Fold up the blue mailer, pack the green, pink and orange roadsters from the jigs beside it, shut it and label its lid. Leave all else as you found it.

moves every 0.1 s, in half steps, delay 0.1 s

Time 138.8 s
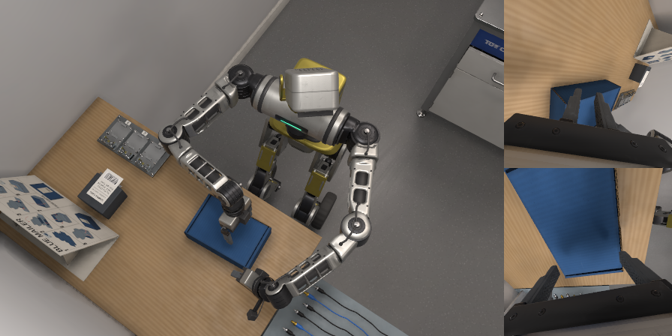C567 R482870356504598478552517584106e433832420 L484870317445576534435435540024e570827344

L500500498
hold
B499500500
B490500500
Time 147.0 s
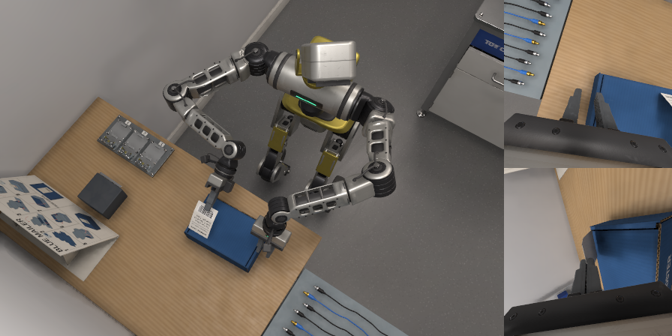C567 R463864367458554428527584547000e435840457 L504866334478591464414500550024e584803373

R562504470
R522502490
hold
hold
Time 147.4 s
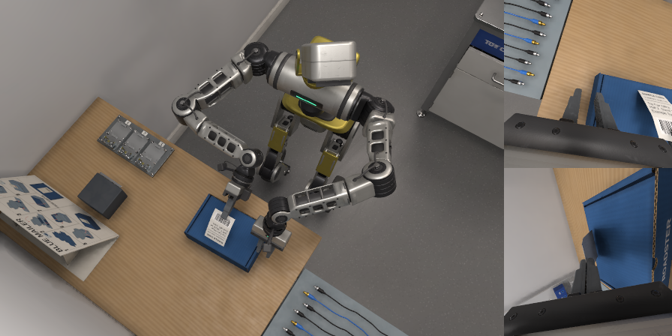C567 R472865363458554428528584547000e440840450 L504866335478591464414500551024e584803373

hold
hold
R498498500
hold
hold
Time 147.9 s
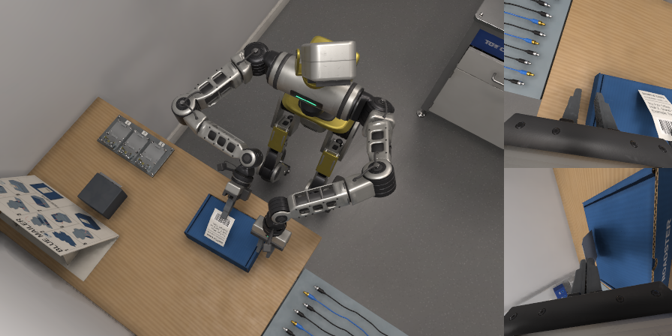C567 R471865363458554427527584547000e440840450 L504866334478591464414499550024e584803373

hold
R500508502 L462498503e459498508
R499516504 L424496508
R499522506 L405500516
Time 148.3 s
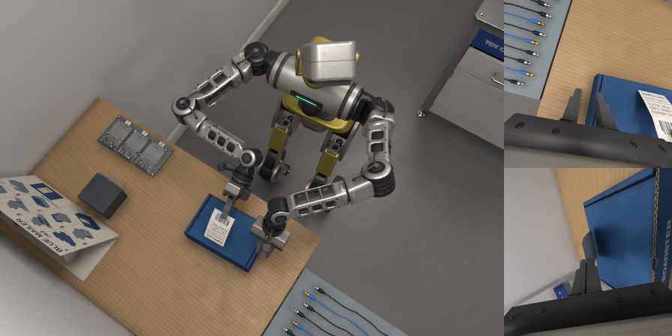C567 R472865363458554427527584547000e440841450 L499866335478591464414499550024e576804374

R501524508 L410504519
R506522509 L416512530
R506524511498500500500 L420520539
R507528513496500503500 L427530542
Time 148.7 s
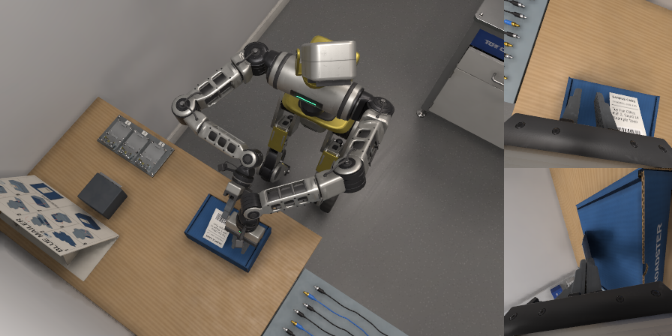C567 R472870365458554427527584547000e440843451 L482867339478591464414499550024e563808378

R507532513496500503500 L432534541
R507532513496500503500 L440540538
R507532513494500503500 L447544532
R506522509 L469538518
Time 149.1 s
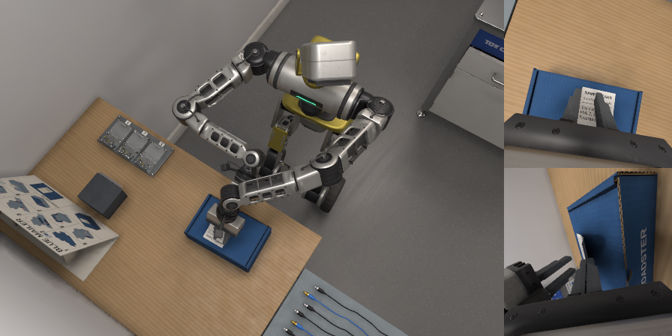C567 R473876368457552426526586545000e440847452 L467874348479591464414500550024e548815385

L489530506
L500526500
L502526502
L500516502
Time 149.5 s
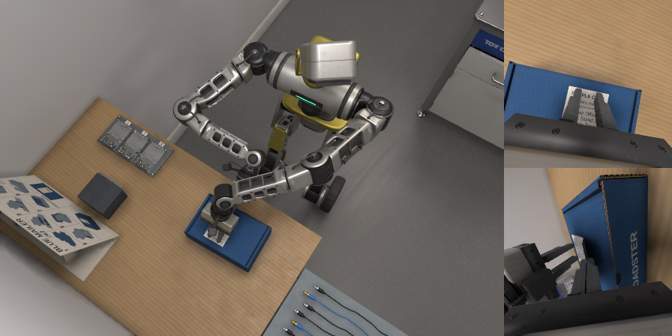C567 R474879369456550425525587543000e440849453 L463881350478591464414500550024e544820388

hold
hold
R500502500500500500510
hold
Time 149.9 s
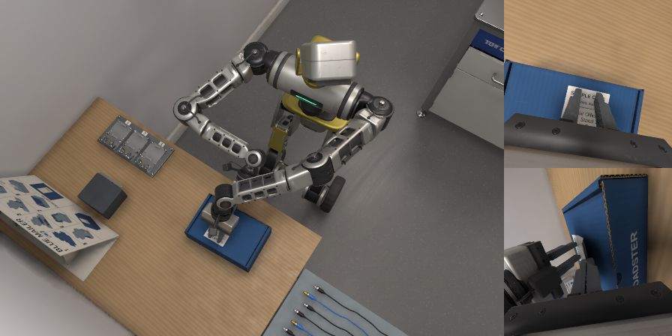C567 R474879369456550425525587543000e440849453 L463882350478590463414500550024e544820388

hold
hold
R503498506
R510496519
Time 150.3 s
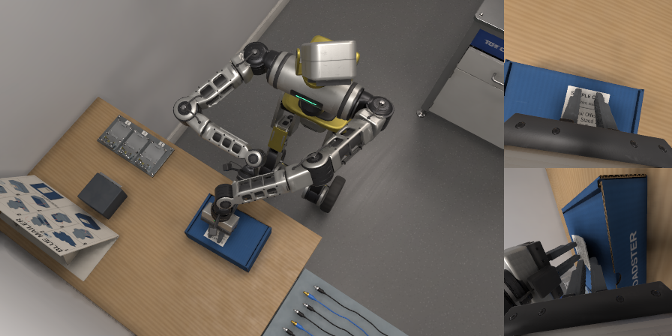C567 R474879369456550425525587543010e440849453 L463882350478590463414500550024e544820388

R515494528e496494503
R518494531e497476496
R485484539509500496540e474462525
R424468553522500488540e446452579 L500506500
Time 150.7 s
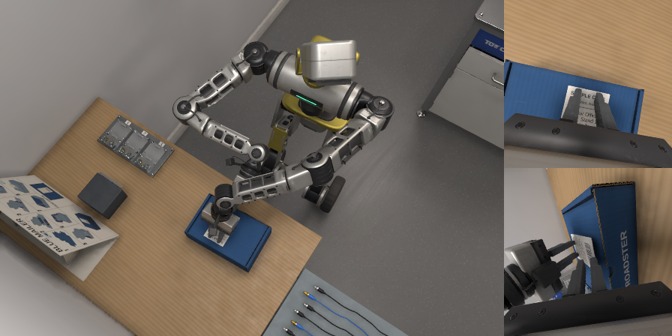C567 R477878374457550425525587543010e439847453 L463882350478590463414500550024e544820388

R386460556527500483540e434448616 L500504500
R386466546526500485517 L502498500
R399474535522500488500 L502492502
R400476531520500488500 L502488502
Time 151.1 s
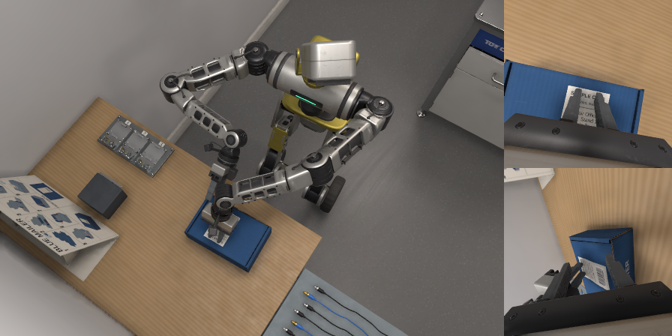C567 R458871385462566435533576557060e428837472 L463882350478591464414500551024e544820387

R404478528518500488540 L504488509
R413480522517500491540 L512494522
R422482519515500491520 L520498531
R424482518513500492500 L522500532
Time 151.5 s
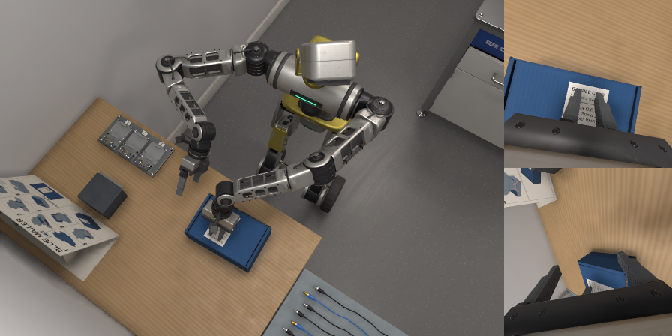C567 R438866391468577444538564567100e425833486 L464880353478591464414500551024e546817386

R417482522515502491500 L515508528
R406480528519502490500 L507522515
R423482525515500493500 L503524506
R462492513507500497500 L502514502
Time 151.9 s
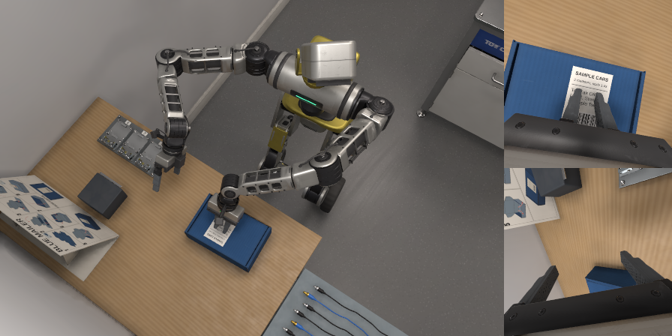C567 R418861396474586455543552574110e425831491 L468883358478590463414499550024e549814385

L503502504
L503488506502500498500
L512480522
L527486546e518458501
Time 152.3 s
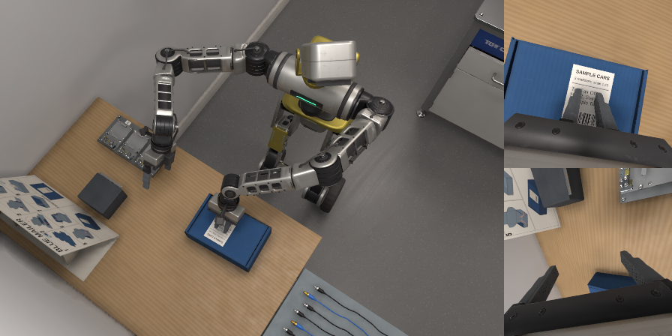C567 R415861397475587457544550575110e425830491 L468882359479591464414500551024e550813385

L529506547
L515526526
L503528507
L500516502
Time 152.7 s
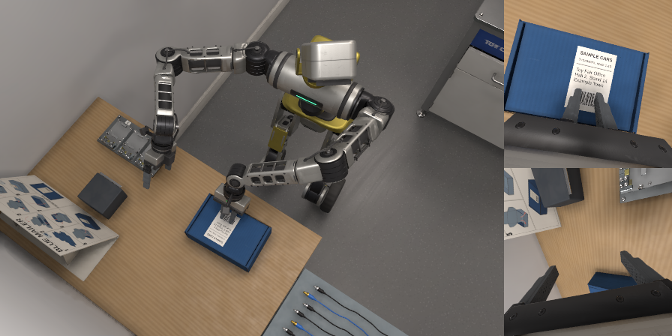C567 R415861397475586456544550575110e425830491 L473882367478591463414500550024e552808385

hold
hold
hold
L519470494502500498540
L544432486502500498540
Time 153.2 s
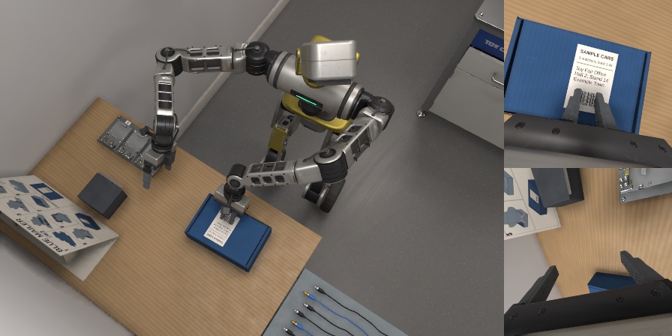C567 R415861397475586456544550575110e425830491 L473883366478590463414500550024e552808385

L577424463500500502540
L603448452500500500540
L616462444502500500540
L618462443502500500510
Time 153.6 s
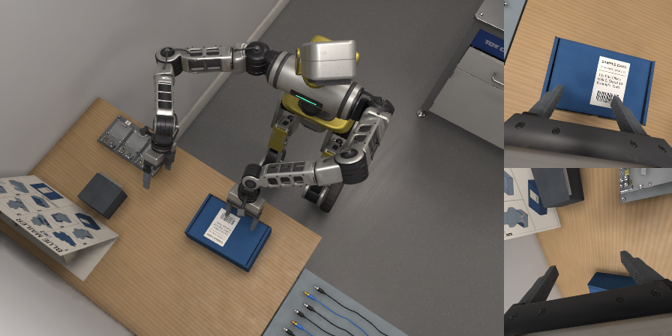C567 R415861397475586456544550575110e425830491 L488870360478590463414500550100e568799380

L618462443e617478486
L618462443
L618462443
L610466447
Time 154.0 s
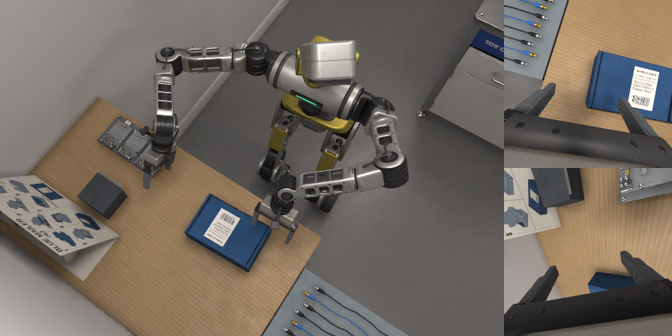C567 R415861397475586456544550575110e425830491 L512862349478590464414499551110e594795376

L569480467
hold
L500500498
hold
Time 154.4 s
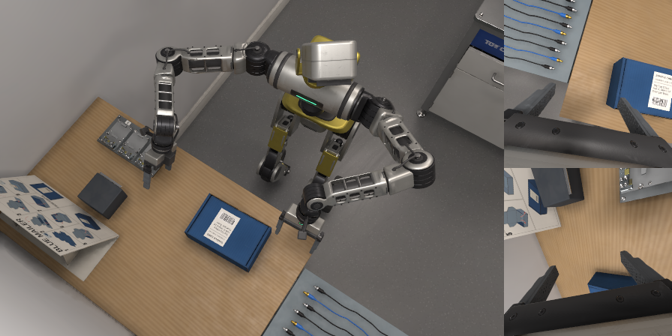C567 R415861397475586456544550575110e425830491 L527858341478591464414499551110e609796376

hold
hold
hold
hold
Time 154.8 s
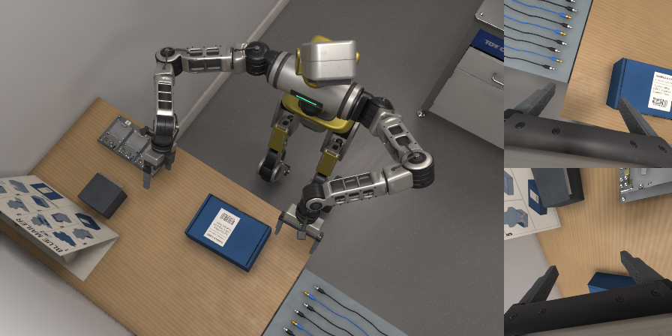C567 R415861397475586457544550575110e425830491 L527858341478591464414500550110e609796376

hold
hold
hold
hold
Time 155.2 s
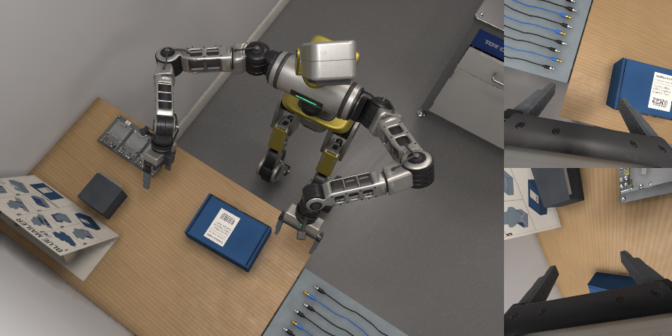C567 R415861397475586456544550575110e425830491 L527858341478591464414500550110e609796376

hold
hold
hold
hold
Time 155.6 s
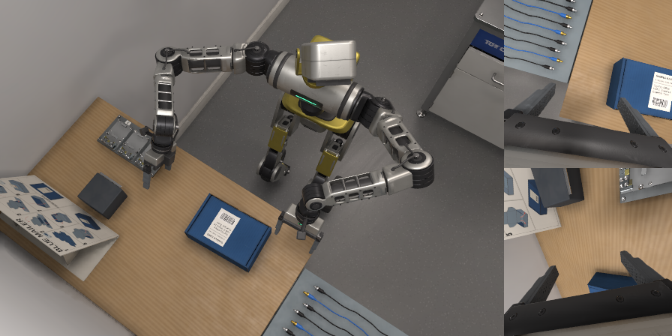C567 R415861397475586456544550575110e425830491 L527858341478591464414500550110e609796376

done
